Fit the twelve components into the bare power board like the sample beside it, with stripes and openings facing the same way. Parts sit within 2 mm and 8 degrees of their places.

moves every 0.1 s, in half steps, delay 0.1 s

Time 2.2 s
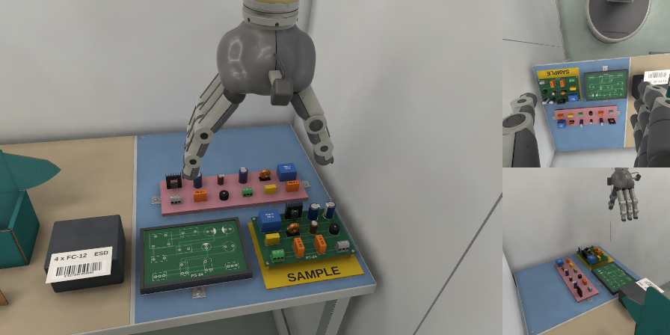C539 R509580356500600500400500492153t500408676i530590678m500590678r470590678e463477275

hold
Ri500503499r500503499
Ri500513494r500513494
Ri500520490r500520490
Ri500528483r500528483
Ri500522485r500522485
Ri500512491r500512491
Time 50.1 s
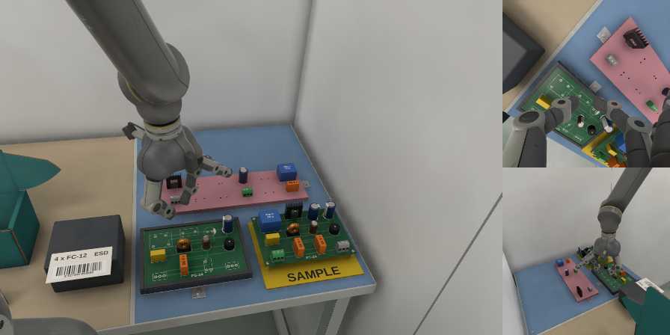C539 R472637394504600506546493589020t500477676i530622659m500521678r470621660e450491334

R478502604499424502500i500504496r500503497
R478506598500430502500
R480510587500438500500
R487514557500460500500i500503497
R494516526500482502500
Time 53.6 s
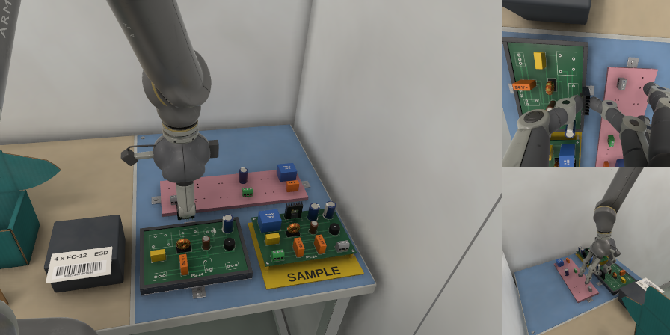C539 R478640388499600506478494597006t500484675i530596676m500513678r470599675e464490331

R501510496
Rr500497501
hold
hold
R500500500
R500502500
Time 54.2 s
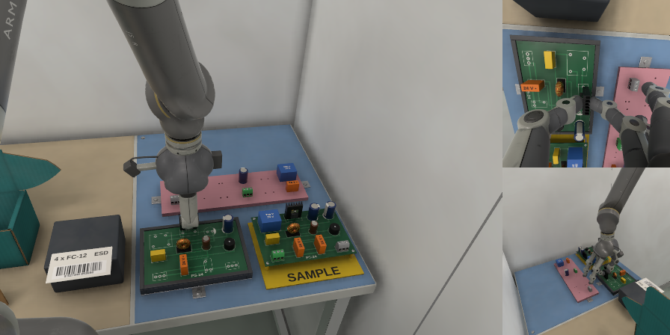C539 R479642385499600505478495597006t500484675i530595676m500513678r470595676e464490331

R500506500500498500500
R500510500
R500510500
R500508500
hold
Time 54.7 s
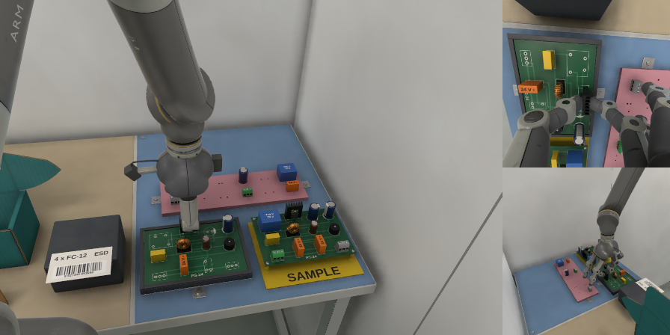C539 R479645385498600505478495597006t500484675i530595676m500513678r470595676e465491332

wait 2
R500500500t500505498m500493497
R500502500t500500501m500499500
Rt500498500m500501500
Rt500497500m500502500
Rt500497500m500503500
R500498500t500497500
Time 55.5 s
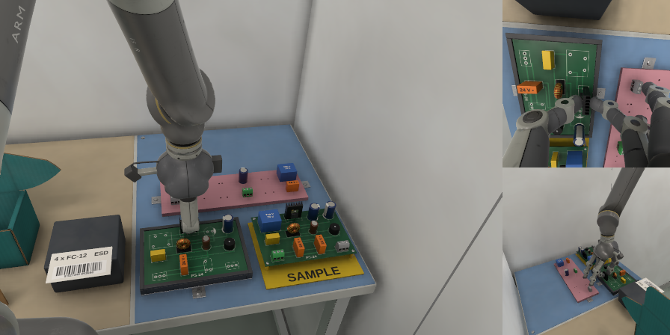C539 R479645385499600505478495597010t500482676i530595676m500515678r470595676e465491333

R500484500
R500470500i500513493m500502500r500513493
R500462502i500517491r500519489
R498464507t500498500i500521487m500504500r500522486
R487480532i500516489m500503500r500517488
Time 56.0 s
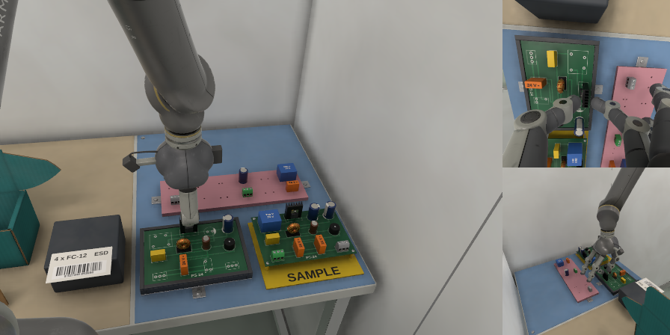C539 R479638386499600506478494597016t500479676i530608670m500518678r470609669e464489329

R475500559t500498500i500513490r500511492e477518534
R467524586r500507495e476538563
R462540598500502498500i500505496e481554575
R471540575r500501499e488548561
R482530544r500501499e494532536
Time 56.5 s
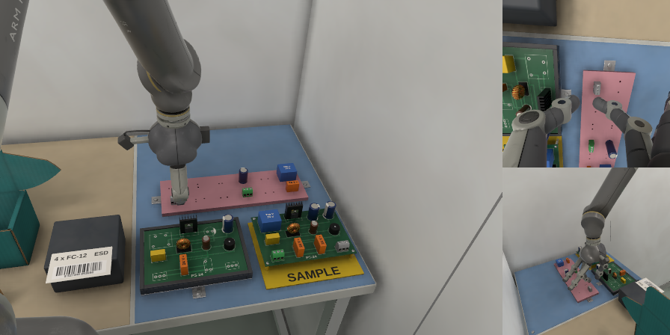C539 R471644407499600504478496598020t500477676i530624658m500521678r470623658e458498342

R494514516e499514515
R499504504502500501500i500501499e500504502
hold
hold
R500510498i500502498
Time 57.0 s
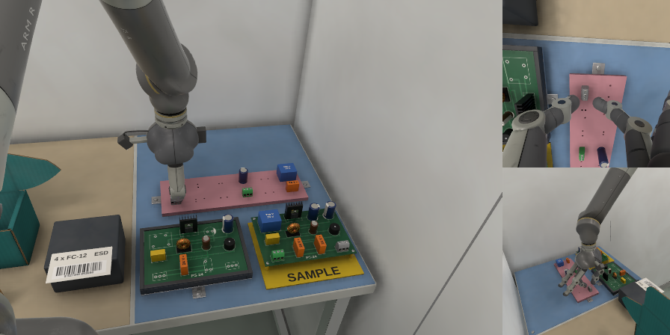C539 R470646409499600505478495598020t500477676i530623658m500521678r470623659e458500344

R500520498
R500524500
R500520502t500504500i500502498m500496500
R500514500t500505500m500495500
R500508500t500505500
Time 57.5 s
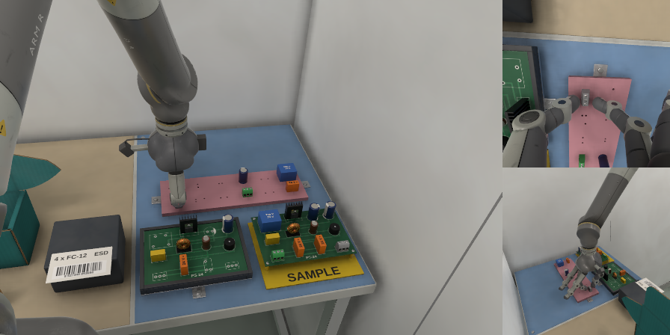C539 R470651409499600505478495598016t500480676i530622659m500518678r470623659e459503347

Rt500505500m500495500
Rt500505500m500495500
Rt500501500m500499500
Rt500504498i500501499m500494497r500500499
Rt500507497i500497502m500489495r500497503
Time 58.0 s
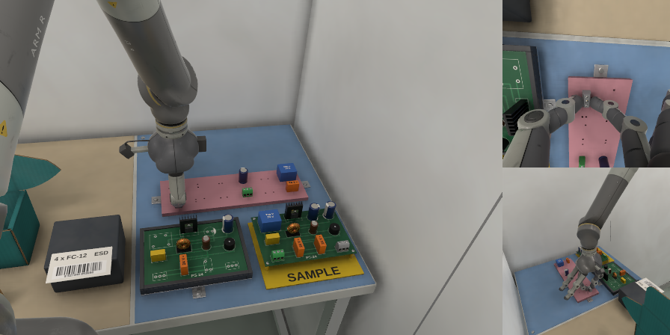C539 R470651409499600505478495598010t500483676i530622659m500516678r470622659e459503347

Rt500509496i500493505m500485494r500493506
R500498500i500492506m500486494r500492506
R500484500t500510496i500495504m500486494r500491506
R503466497i500498501r500493505
R513440485i500499500r500492505
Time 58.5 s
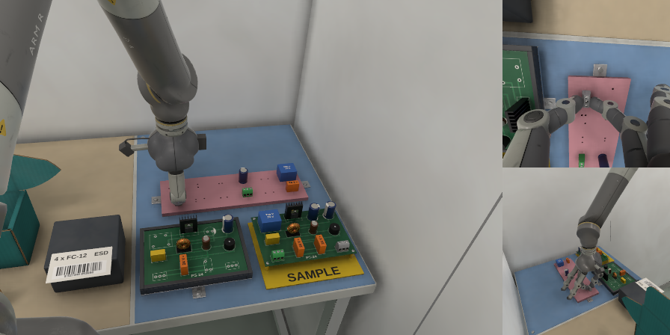C539 R470647409499600505478495597008t500484676i530609669m500514678r470611668e459501345

R524424465r500492505
R547440437i500495503
R567468412i500493504r500495503
R577488401i500493504r500495502
R578498399
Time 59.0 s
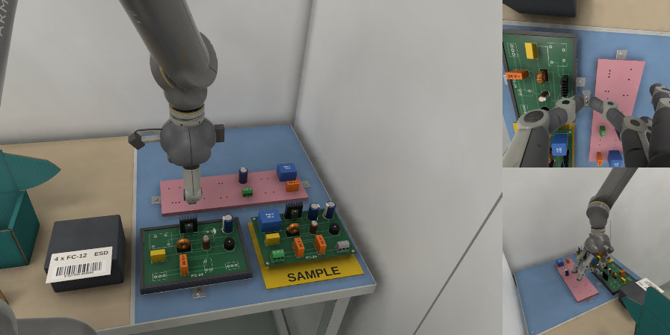C539 R484635391499600506478494597008t500484676i530602673m500514678r470601674e464488329

R578504399i500496502r500497501
R575510402r500495502
R564532415
R548554435i500497501
R526552465
